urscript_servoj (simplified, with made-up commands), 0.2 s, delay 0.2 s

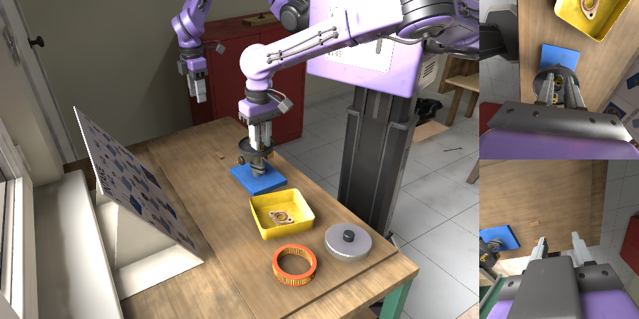R joints 167 44 -3 119 -37 -65 55, 419 -365 194, 0 0 -100, -27 -96 0, 50. L joints 113 1 62 87 95 77 129, 451 -69 148, 0 0 -100, 97 -24 0, 23. Torso joints 760. Base. Camera 1010 465 606, -56 -62 -55, -71 70 -6
right: servoj([2.9081, 0.7740, -0.0519, 2.0797, -0.6403, -1.1313, 0.9686])
right: rq_move(121)
left: servoj([1.9650, 0.0107, 1.0738, 1.5201, 1.6531, 1.3431, 2.2526])
left: rq_move(192)
set_torso([0.760])
set_base([0.000, 0.000, 0.0000])

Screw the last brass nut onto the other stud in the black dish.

right: servoj([2.9061, 0.7737, -0.0501, 2.0770, -0.6385, -1.1326, 0.9679])
left: servoj([1.9697, 0.0050, 1.0678, 1.5157, 1.6631, 1.3390, 2.6010])
left: rq_move(254)
set_base([0.000, 0.000, -0.0001])
